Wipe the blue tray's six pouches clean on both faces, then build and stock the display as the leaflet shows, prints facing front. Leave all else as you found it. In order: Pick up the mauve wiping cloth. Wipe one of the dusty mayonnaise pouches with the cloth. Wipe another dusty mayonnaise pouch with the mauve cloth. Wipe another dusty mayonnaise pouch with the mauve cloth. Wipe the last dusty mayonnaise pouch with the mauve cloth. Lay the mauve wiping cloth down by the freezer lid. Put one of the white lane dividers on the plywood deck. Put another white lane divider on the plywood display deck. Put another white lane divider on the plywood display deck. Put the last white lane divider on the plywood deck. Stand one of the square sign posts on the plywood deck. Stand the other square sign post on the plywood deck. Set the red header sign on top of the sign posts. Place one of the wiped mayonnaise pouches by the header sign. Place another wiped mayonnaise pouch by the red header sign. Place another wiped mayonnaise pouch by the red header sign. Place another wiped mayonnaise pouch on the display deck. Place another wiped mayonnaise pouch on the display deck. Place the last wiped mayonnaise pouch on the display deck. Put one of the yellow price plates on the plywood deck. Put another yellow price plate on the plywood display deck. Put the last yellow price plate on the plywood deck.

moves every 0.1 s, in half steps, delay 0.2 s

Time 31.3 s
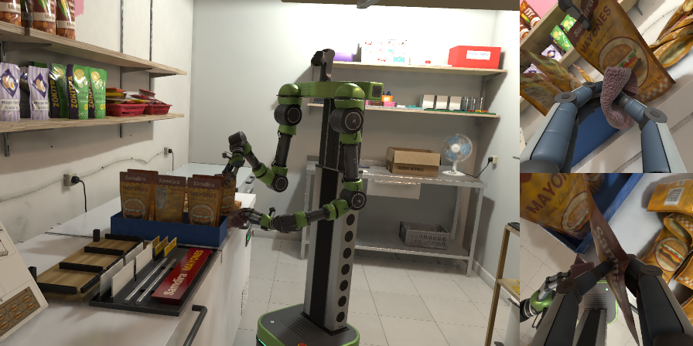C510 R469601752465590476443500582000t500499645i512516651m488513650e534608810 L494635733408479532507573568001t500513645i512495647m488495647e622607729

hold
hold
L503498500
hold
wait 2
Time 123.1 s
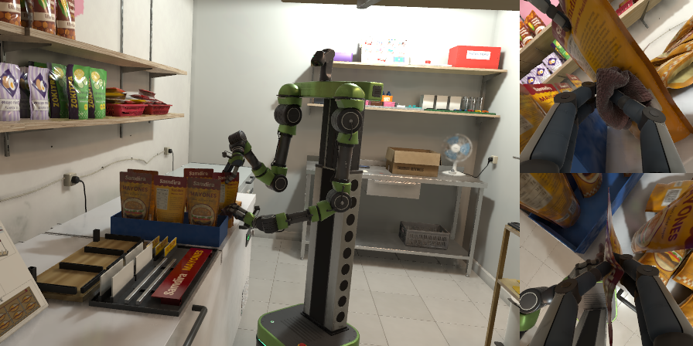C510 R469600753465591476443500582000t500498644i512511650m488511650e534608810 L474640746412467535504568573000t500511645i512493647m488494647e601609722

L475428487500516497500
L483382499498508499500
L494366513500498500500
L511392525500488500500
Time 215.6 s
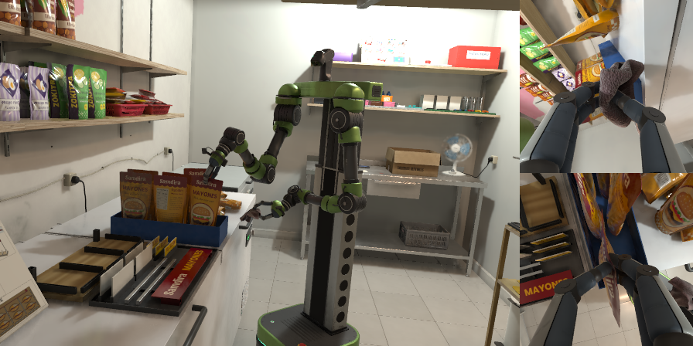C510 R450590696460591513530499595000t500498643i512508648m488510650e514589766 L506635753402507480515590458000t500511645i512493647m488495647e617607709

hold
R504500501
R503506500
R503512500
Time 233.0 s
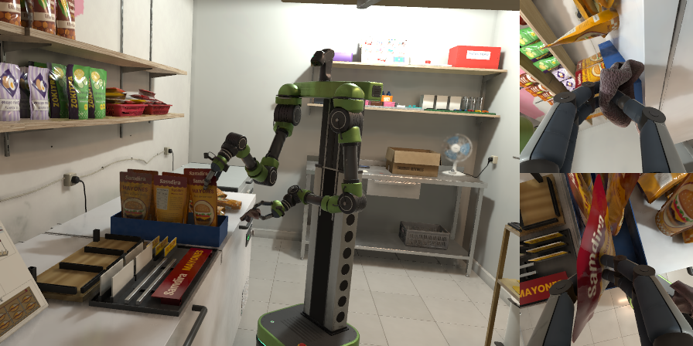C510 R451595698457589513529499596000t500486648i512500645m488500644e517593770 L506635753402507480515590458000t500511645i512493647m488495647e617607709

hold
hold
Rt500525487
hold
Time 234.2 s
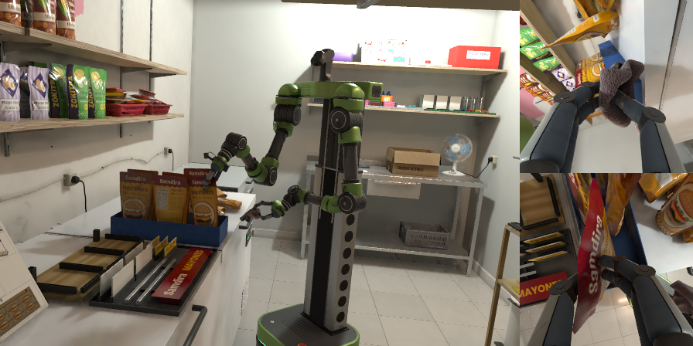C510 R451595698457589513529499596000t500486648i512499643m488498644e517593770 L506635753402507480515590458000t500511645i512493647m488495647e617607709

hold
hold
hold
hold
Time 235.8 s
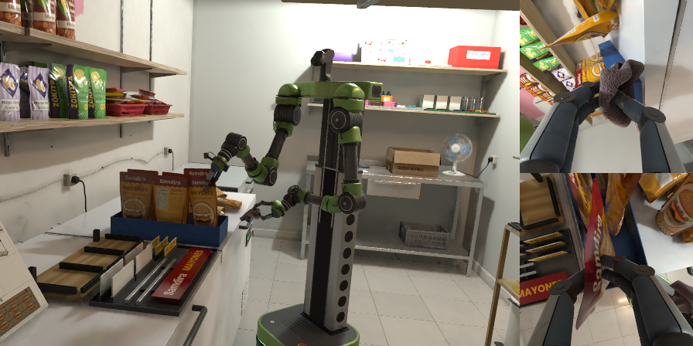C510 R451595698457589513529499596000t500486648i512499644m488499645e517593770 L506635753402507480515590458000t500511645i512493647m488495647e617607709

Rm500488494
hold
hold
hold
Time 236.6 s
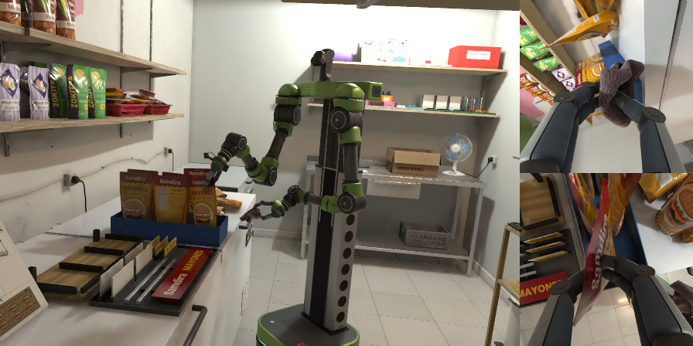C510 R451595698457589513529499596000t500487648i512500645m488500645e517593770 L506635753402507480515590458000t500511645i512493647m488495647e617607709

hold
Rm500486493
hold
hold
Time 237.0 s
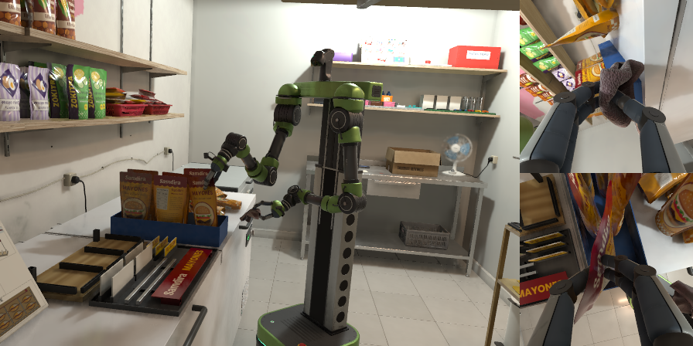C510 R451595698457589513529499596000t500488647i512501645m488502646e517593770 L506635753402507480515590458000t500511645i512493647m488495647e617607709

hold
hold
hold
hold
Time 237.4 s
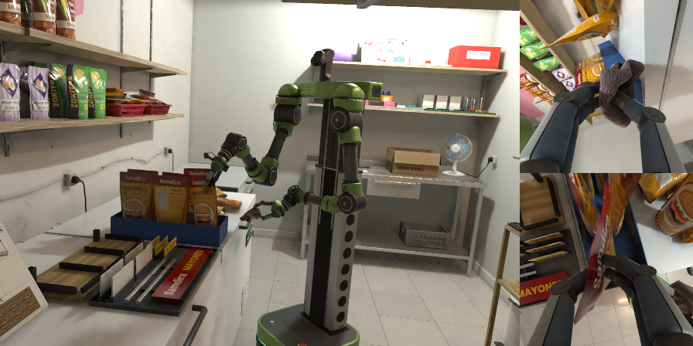C510 R451595698457589513529499596000t500489647i512502645m488502647e517593770 L506635753402507480515590458000t500511645i512493647m488495647e617607709

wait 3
R504488501499502502500t500524487i500486493m500484491
R506482502499506502500i500485493m500483490
R506476505500510500500
R507472511500514500500
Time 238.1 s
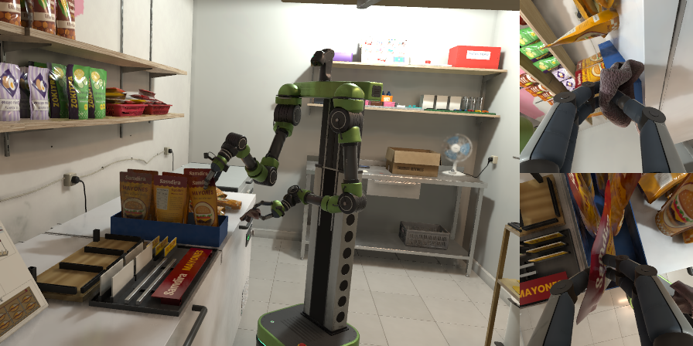C510 R451595698457589514529500596000t500489647i512503645m488503647e517593770 L506635753402507480515590458000t500511645i512493647m488495647e617607709

R507470524500520500500
R506470536500524500500
R504472552498526499500
R501476565498526499500
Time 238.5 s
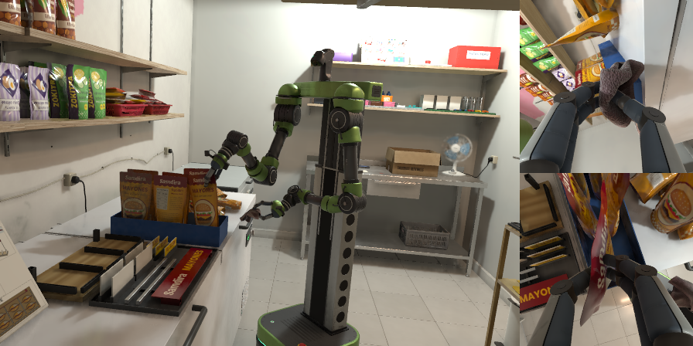C510 R451592700458589518538499593000t500489647i512503646m488503647e517592768 L506635752402507480515590458000t500511645i512493647m488495647e617607709

R496484574500522500500
R492488576500516500500t500524487
R490490569
R490492556500504500500
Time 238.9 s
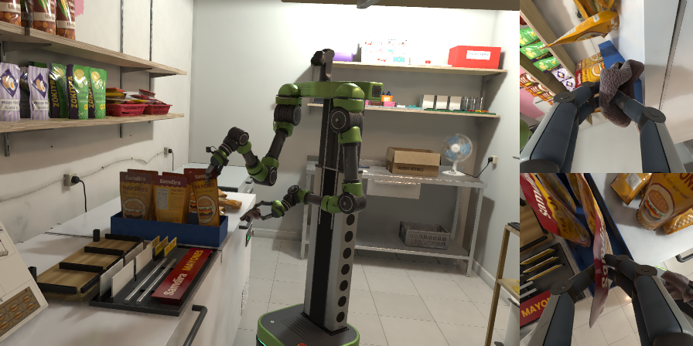C510 R451590712461589523551500586000t500490646i512504647m488503647e517594772 L506635753402507480515590458000t500511645i512493647m488495647e617607709

R491492542
R494494529
R499502517
R501512508
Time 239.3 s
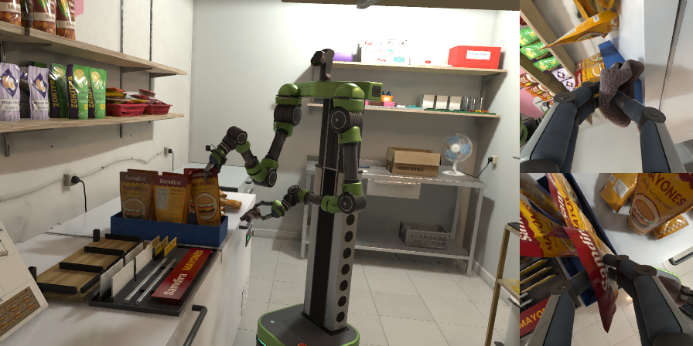C510 R449589720462589524552500585000t500491646i512503646m488505648e517596776 L506635753402507480515590458000t500511645i512493647m488495647e617607709

R502518504
R503518503
R503512503
hold
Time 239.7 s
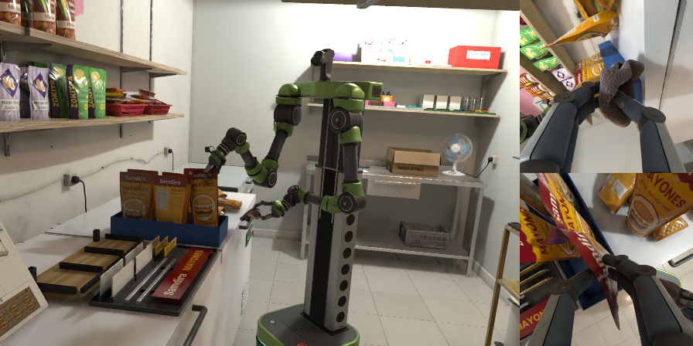C510 R448592721462589524552499585000t500491646i512503646m488505648e518597778 L506635753402507480515590458000t500511645i512493647m488495647e617607709

hold
hold
hold
hold
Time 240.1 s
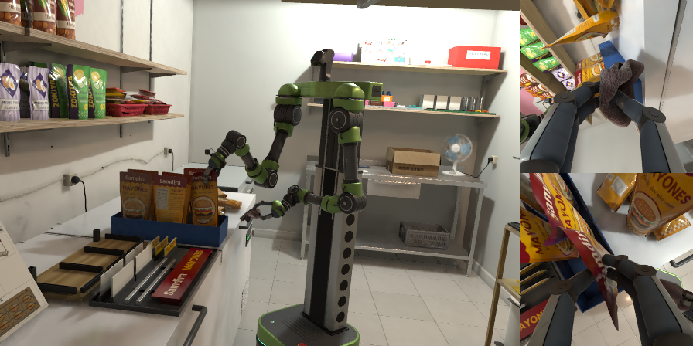C510 R448594721462589524552499585000t500490646i512502646m488504647e518597778 L506635753402507480515590458000t500511645i512493647m488495647e617607709

hold
hold
hold
hold
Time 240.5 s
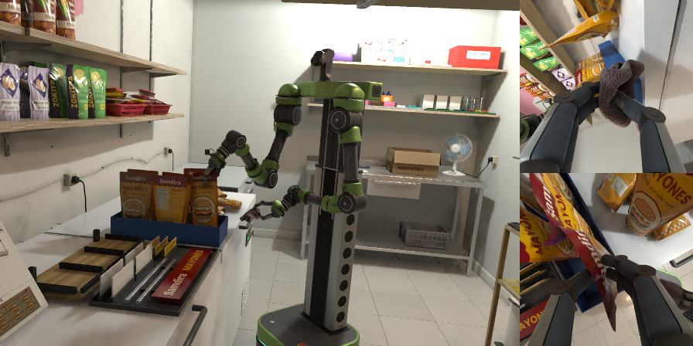C510 R448594721462589524552499585000t500490647i512501645m488504647e518597778 L506635753402507480515590458000t500511645i512493647m488495647e617607709

R516478493499502502500
R530468486
R541468479499506502500
R545476480500508500500t500525486
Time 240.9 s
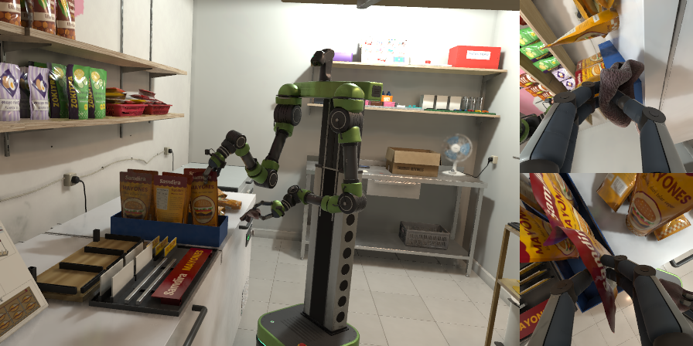C510 R449593720462589524552500585000t500489647i512500644m488503646e518597777 L506635753402507480515590458000t500511645i512493647m488495647e617607709

R536486485
Rm500484492
hold
R503492503
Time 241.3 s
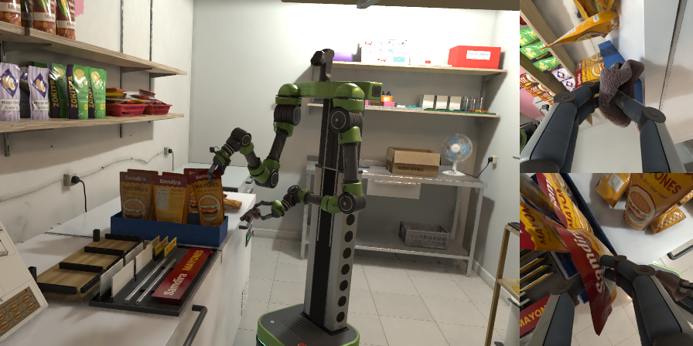C510 R455591717463589525555500583000t500488647i512499643m488502646e520596775 L506635753402507480515590458000t500511645i512493647m488495647e617607709

R494492511
R484492516
R478498521
R476502519
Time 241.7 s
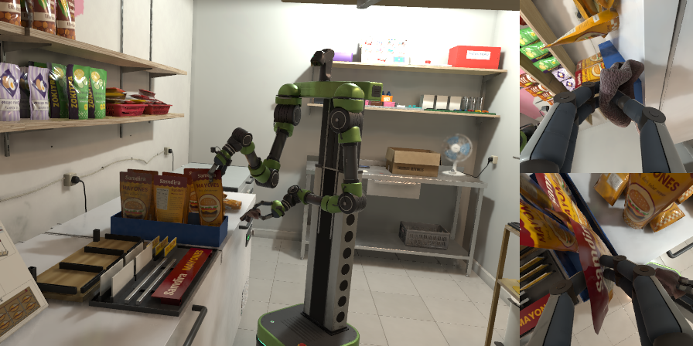C510 R455591718463589525555500583000t500488648i512499644m488501646e519596775 L506635753402507480515590458000t500511645i512493647m488495647e617607709

R480508515
R484512510
R492508506
hold
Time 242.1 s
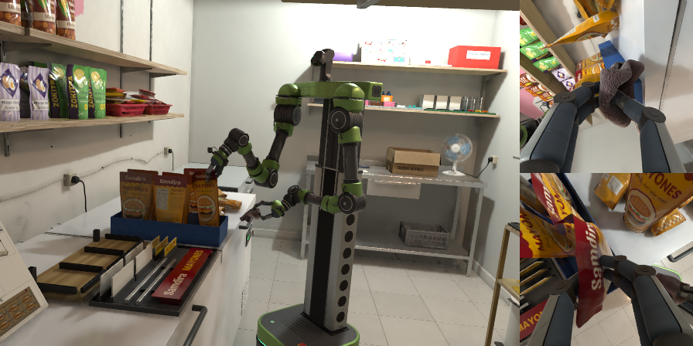C510 R451592720463589525555499583000t500487648i512500644m488501646e518597777 L506635753402507480515590458000t500511645i512493647m488495647e617607709

hold
hold
hold
hold
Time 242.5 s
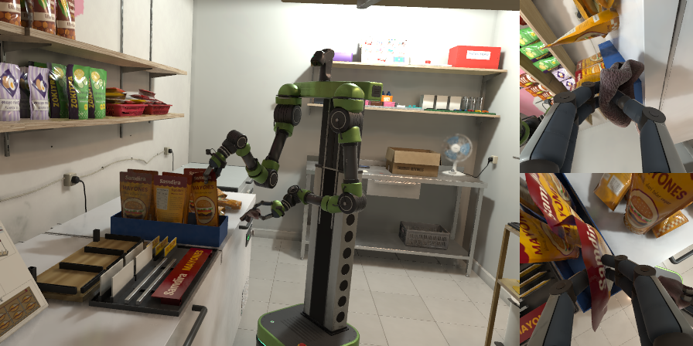C510 R450594721463589525555499583000t500488647i512502646m488502647e518597778 L506635753402507480515590458000t500511645i512493647m488495647e617607709

hold
hold
hold
hold
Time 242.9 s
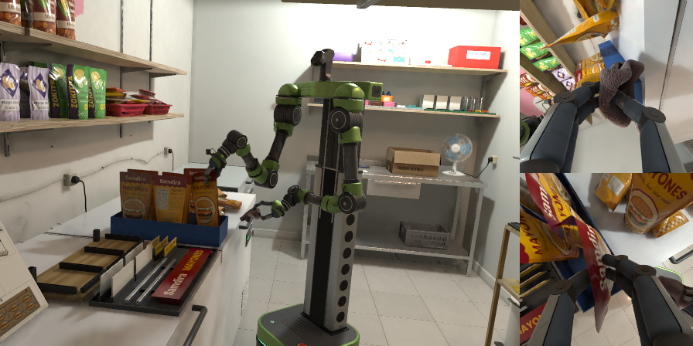C510 R450594721463589525555499583000t500488647i512502646m488502647e518597778 L506635753402507480515590458000t500511645i512493647m488495647e617607709

hold
hold
hold
hold
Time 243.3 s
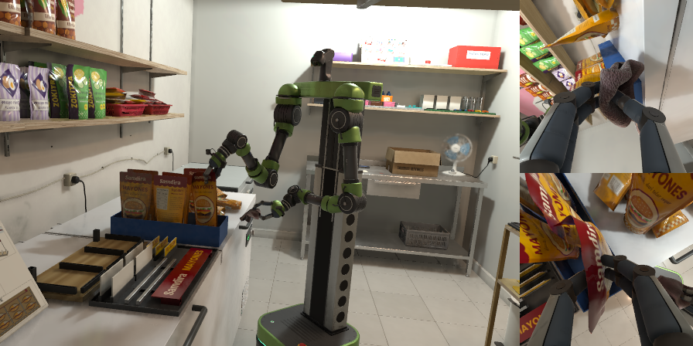C510 R450594721463589525555499583000t500488647i512500645m488501646e518597778 L506635753402507480515590458000t500511645i512493647m488495647e617607709

hold
hold
hold
hold
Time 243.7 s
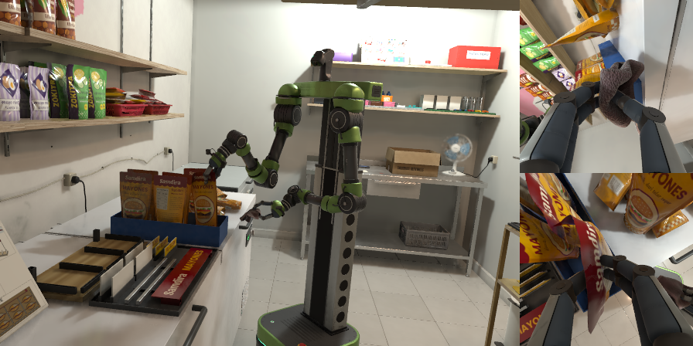C510 R450594721463589525555499583000t500487648i512498643m488500645e518597778 L506635753402507480515590458000t500511645i512493647m488495647e617607709

hold
hold
hold
hold
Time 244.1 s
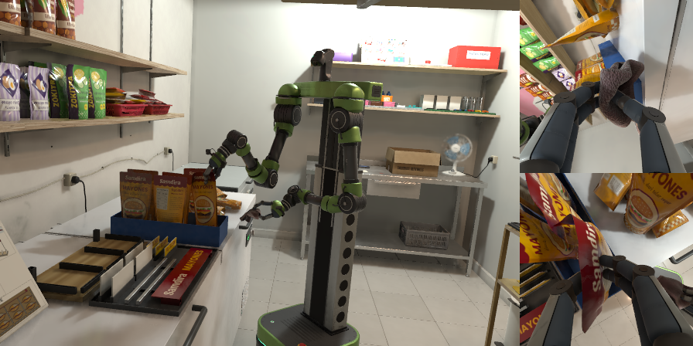C510 R450594721463589525555499583000t500487648i512499644m488500645e518597778 L506635753402507480515590458000t500511645i512493647m488495647e617607709

hold
hold
hold
hold
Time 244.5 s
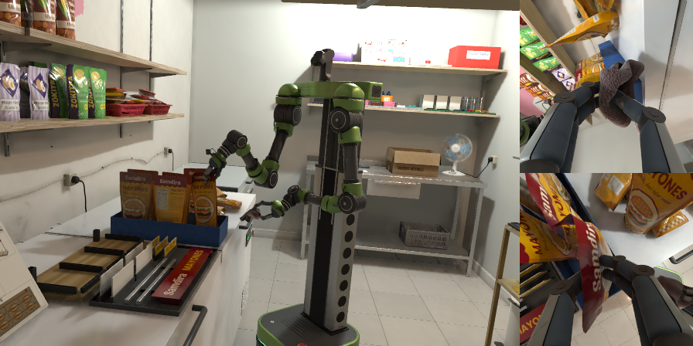C510 R450594721463589525555499583000t500487648i512498644m488500645e518597778 L506635753402507480515590458000t500511645i512493647m488495647e617607709

hold
hold
hold
hold
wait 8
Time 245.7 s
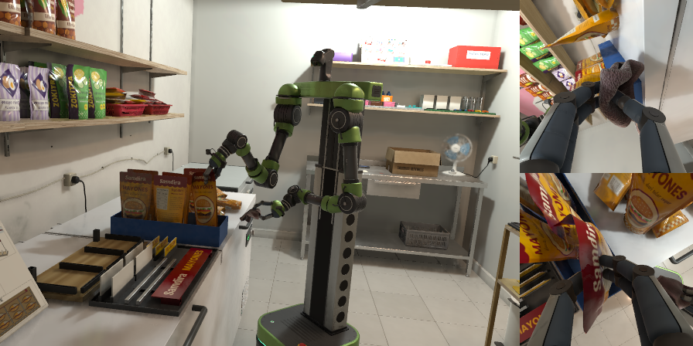C510 R450594721463589525555499583000t500487648i512499644m488500645e518597778 L506635753402507480515590458000t500511645i512493647m488495647e617607709

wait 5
R510500500500500503500
R517506498502500504500
R529504493505500507500
R539498488507500511500
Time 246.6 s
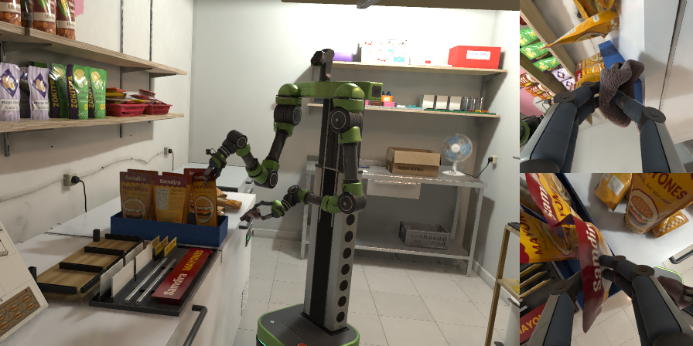C510 R450595721462589525555500583000t500487648i512499644m488500645e519598778 L506635753402507480515590458000t500511645i512493647m488495647e617607709

R544492484508500512500i500490496
R547488484507500514500
R547486484507500514500
R544486487507500511500
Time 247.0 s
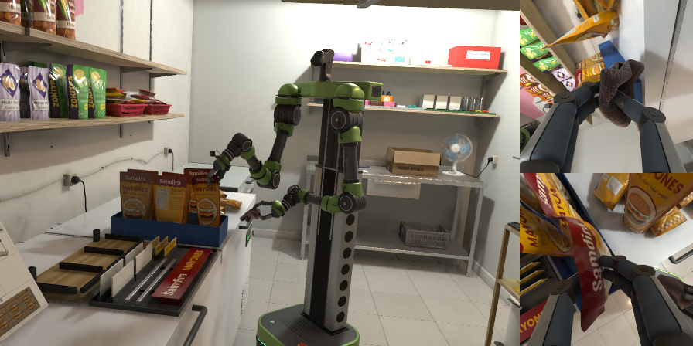C510 R455596719458586529555499583000t500486648i512499643m488499645e523599778 L506635753402507480515590458000t500511645i512493647m488495647e617607709

R533488491
R519490495502500504500
hold
hold
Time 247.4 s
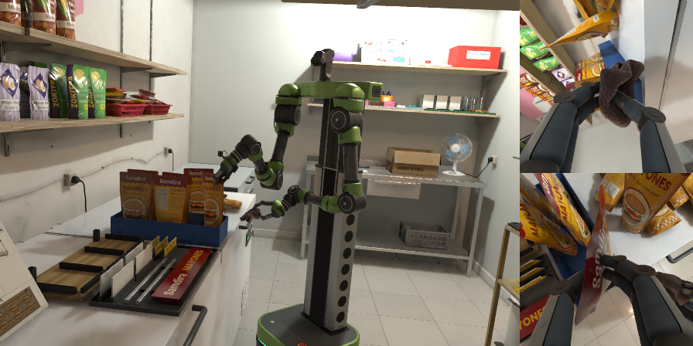C510 R461595716453582532555499583000t500487648i512500645m488500646e526599777 L506635753402507480515590458000t500511645i512493647m488495647e617607709

hold
hold
hold
hold
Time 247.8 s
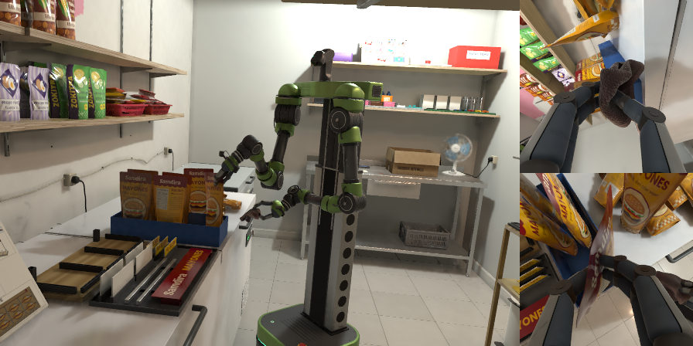C510 R462595716452582532555499583000t500487648i512499643m488498645e527599777 L506635753402507480515590458000t500511645i512493647m488495647e617607709

hold
hold
hold
hold
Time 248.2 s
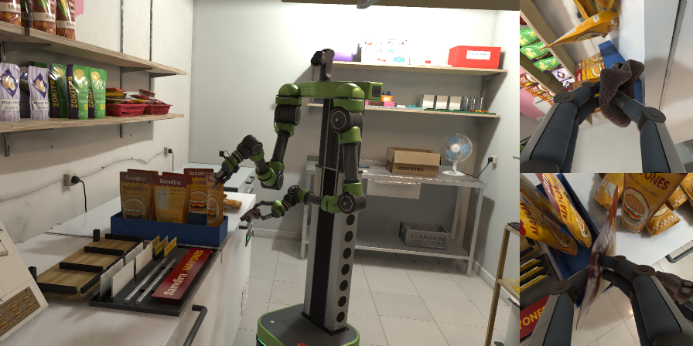C510 R462594716452582532555499583000t500486648i512498643m488498645e527599777 L506635753402507480515590458000t500511645i512493647m488495647e617607709

hold
hold
hold
hold
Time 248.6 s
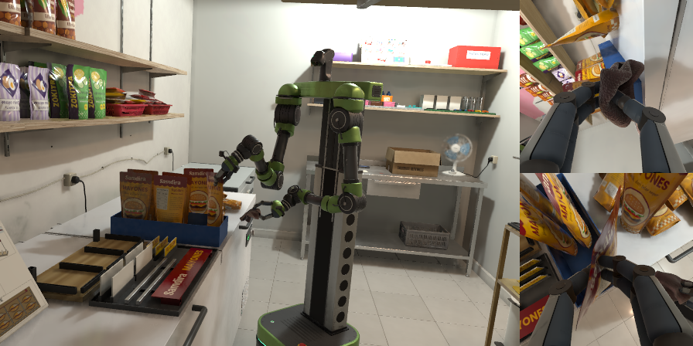C510 R462595716453582532555499583000t500486648i512498643m488498644e527599777 L506635753402507480515590458000t500511645i512493647m488495647e617607709

hold
hold
hold
hold
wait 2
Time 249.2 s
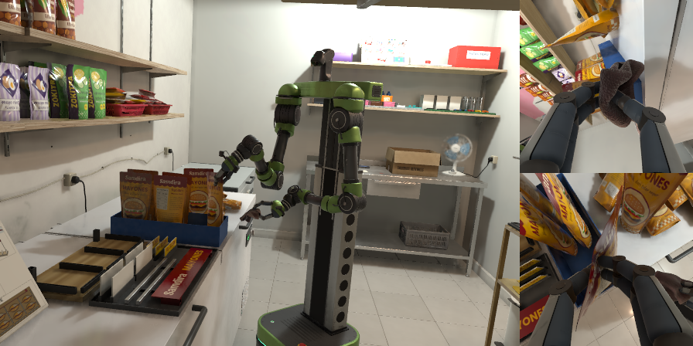C510 R462595716453582532555499583000t500486648i512497642m488498645e527599777 L506635753402507480515590458000t500511645i512493647m488495647e617607709

R500492503
R495490503
R486488507500498500500
R482488509500494500500
R475488511500492500500
R470488514499492502500
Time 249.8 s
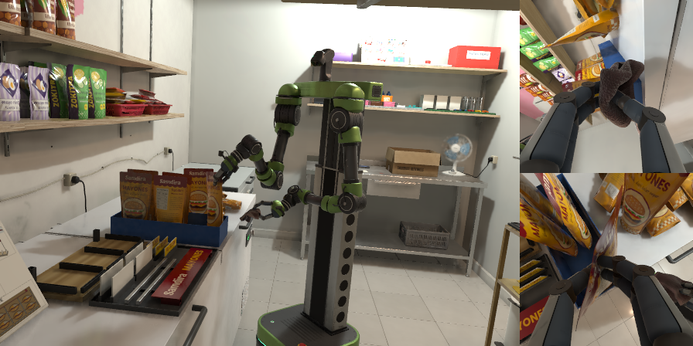C510 R460594717453582532555499584000t500486648i512498643m488499645e526599777 L506635753402507480515590458000t500511645i512493647m488495647e617607709

R468488517499492502500
R468490517499492502500
R472492516500492500500
R477492512500492500500
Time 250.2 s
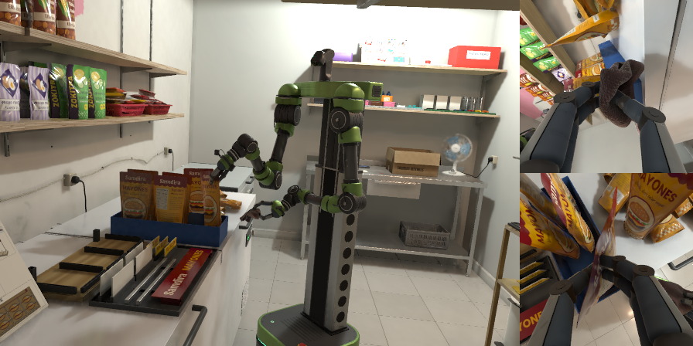C510 R455593719451582529551499586000t500487648i512498643m488498644e524599779 L506635753402507480515590458000t500511645i512493647m488495647e617607709

R484492510
R489492507499496502500
R495492506
hold
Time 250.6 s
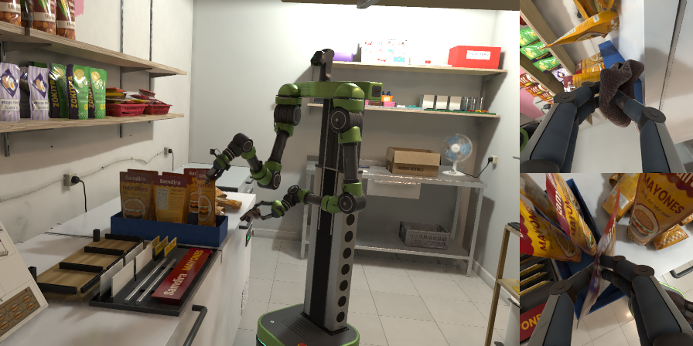C510 R450593721450582528547499588000t500487648i512498643m488498644e522599780 L506635753402507480515590458000t500511645i512493647m488495647e617607709

R503500503
R504508501
R504516501
R504516501
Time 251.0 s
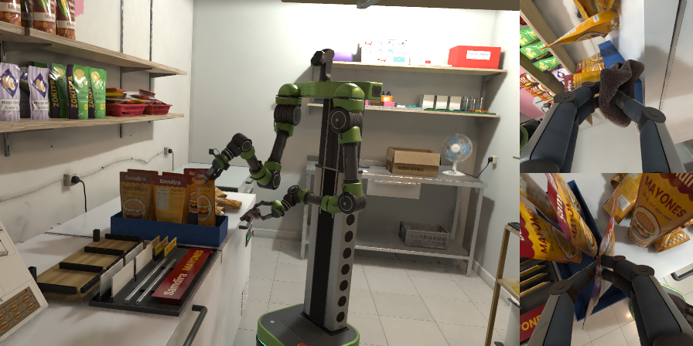C510 R449594721450582527547500588000t500487648i512499644m488499645e522600781 L506635753402507480515590458000t500511645i512493647m488495647e617607709

R504510501
hold
Ri500487493
hold
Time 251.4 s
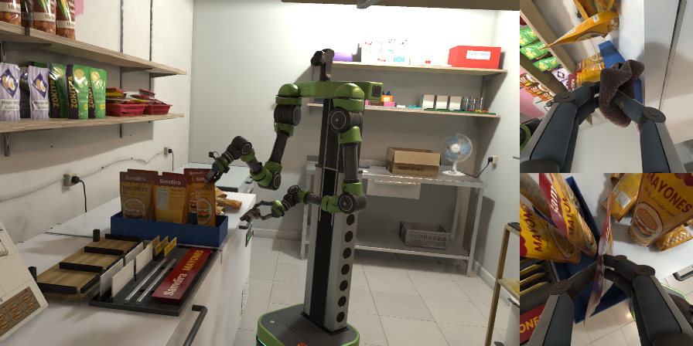C510 R449597721450582527547500588000t500488647i512501645m488501646e523600782 L506635753402507480515590458000t500511645i512493647m488495647e617607709

hold
hold
hold
hold
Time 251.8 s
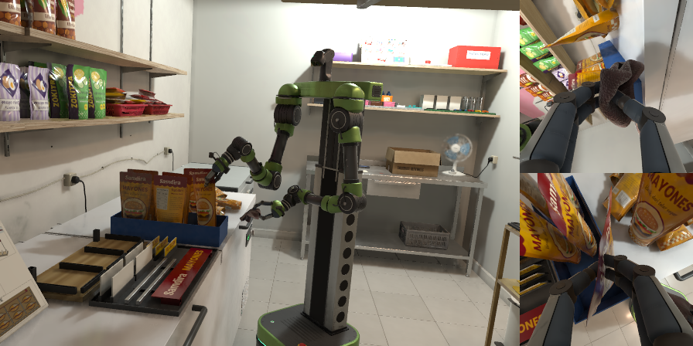C510 R449597721450582527547500588000t500489647i512501645m488501646e523600782 L506635753402507480515590458000t500511645i512493647m488495647e617607709

R506498499
R507502498
R507502498t500517491i500496497m500494496
Rt500501497i500511501m500510500
Rt500489499i500521502m500520501
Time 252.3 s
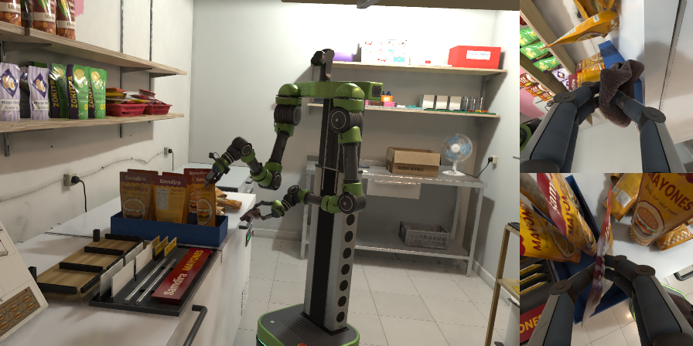C510 R450598721449582527547500588000t500488647i512500645m488501646e524601782 L506635753402507480515590458000t500511645i512493647m488495647e617607709

Rt500485499i500520501m500520501
Rt500485500i500518500m500517500
Rt500494500i500508500m500508500
Ri500502500m500502500
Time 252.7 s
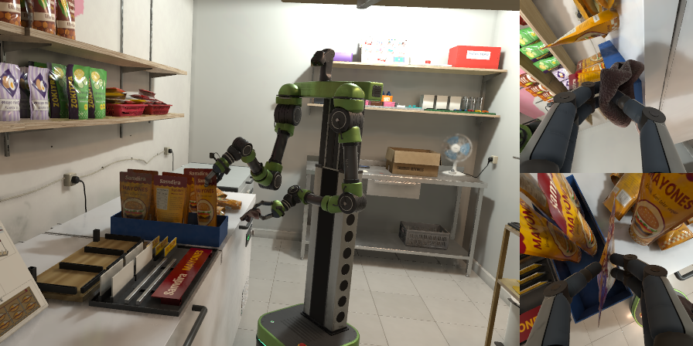C510 R450598720449582527547500588023t500479645i512519646m488519646e524600782 L506635753402507480515590458000t500511645i512493647m488495647e617607709

hold
Rt500501500
hold
hold
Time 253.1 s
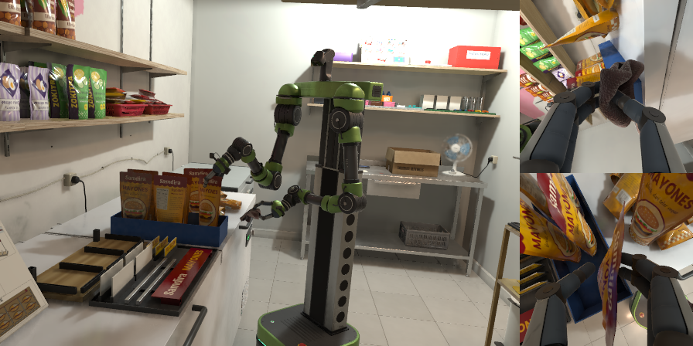C510 R450598720449582527547500588031t500475645i512524646m488523646e524600782 L506635753402507480515590458000t500511645i512493647m488495647e617607709

hold
hold
hold
hold
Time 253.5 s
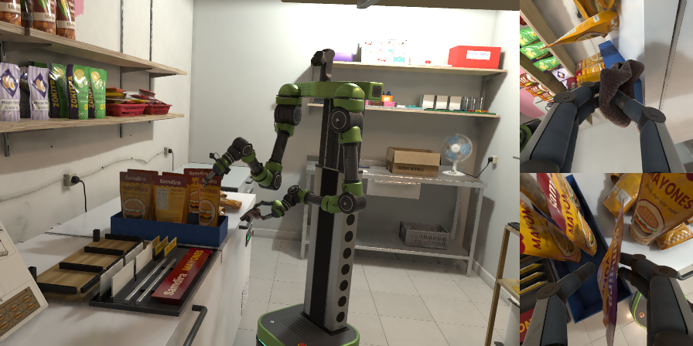C510 R450598720449582527547500588030t500476645i512524646m488523646e524600782 L506635753402507480515590458000t500511645i512493647m488495647e617607709

hold
Rt500497500i500503500m500503500
Rt500489500i500511500m500512500
Rt500486500i500514500m500515500
hold
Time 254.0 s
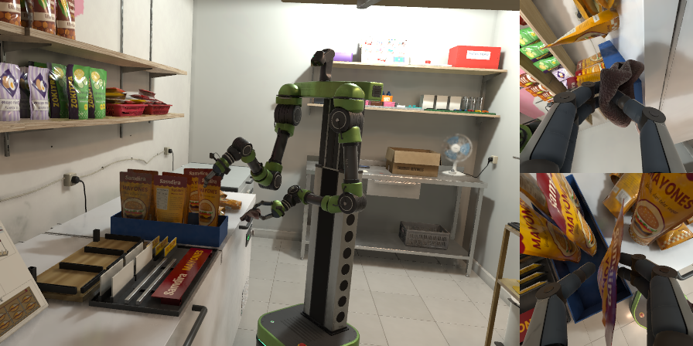C510 R450598720449582527547500588033t500474645i512525646m488524646e524600782 L506635753402507480515590458000t500511645i512493647m488495647e617607709

hold
hold
hold
Rt500499500
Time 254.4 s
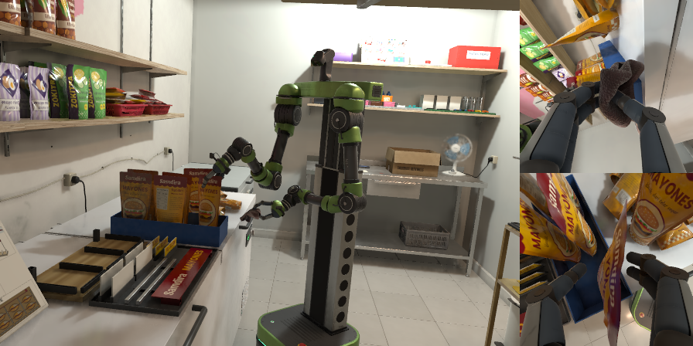C510 R450598720449582527547500588058t500462645i512537646m488537646e524600782 L506635753402507480515590458000t500511645i512493647m488495647e617607709

hold
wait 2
R508472499500502497500
R515444497498504496500
R522414495497504495500
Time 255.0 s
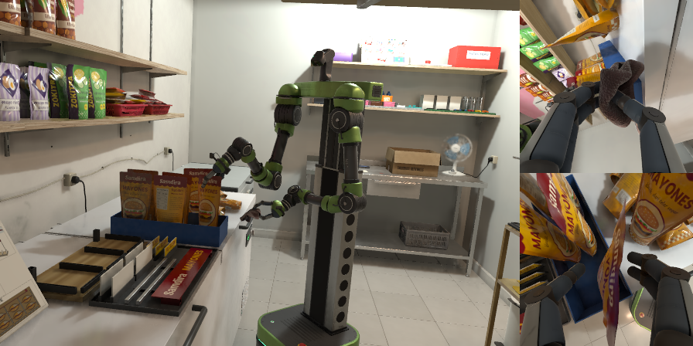C510 R450597721450582527547500588059t500461645i512537646m488538646e523600782 L506635753402507480515590458000t500511645i512493647m488495647e617607709

R521400497495504493500
R494394501493494489500
R461400507493484486500t500504500i500496500m500496500
R419422513493476486500t500508500i500493500m500493500
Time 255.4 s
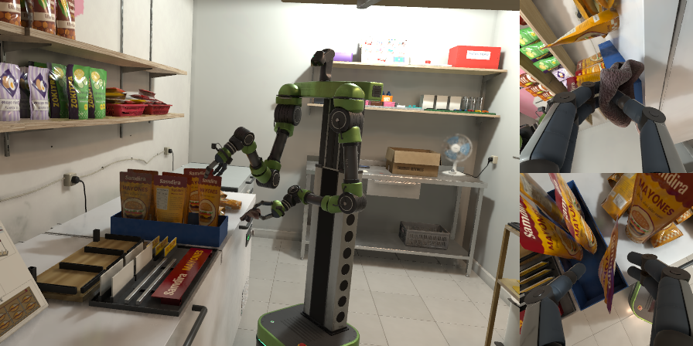C510 R453582719453585525548500588060t500461645i512537646m488538646e519595774 L506635753402507480515590458000t500511645i512493647m488495647e617607709

R388448516493472489500t500506500i500496500m500496500
R368472516494476492500t500502500i500498500m500498500
R361486512494480495500t500505500i500495500m500495500
R359494511494484498500
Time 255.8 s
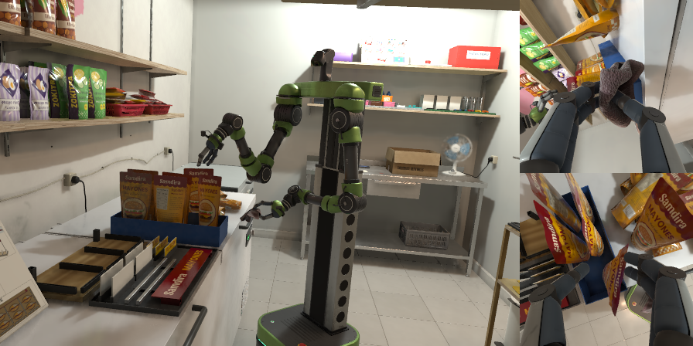C510 R437572721456589516535500594049t500467645i512533646m488533646e505588771 L506635753402507480515590458000t500511645i512493647m488495647e617607709

R359498511496484499500
R359500511496484499500t500504500i500497500m500497500
R359500511494484501500t500511497i500492498m500492498
R359500511493486499500t500503500i500498500m500498500
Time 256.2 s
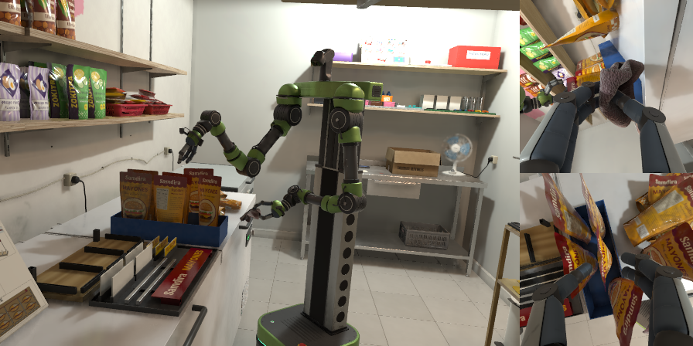C510 R413572722457590510526502597040t500472645i512528646m488529646e491580773 L506635753402507480515590458000t500511645i512493647m488495647e617607709

R360500509493486499500t500498501i500500501
R360500509494486501500i500503501
R366500509494486501500
R387500508494488501500t500498500
